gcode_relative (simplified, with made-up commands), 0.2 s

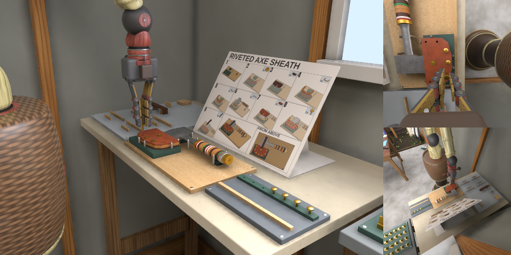R 439 -21 80, 0 -1 -100, -100 6 0, 10. Base. Camera -28 -859 371, 58 75 -32, 79 -61 0

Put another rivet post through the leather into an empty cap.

G91 G1 X-0.3 Y3.3 Z-5.9 A0.0 B0.0 C0.0 S7.0
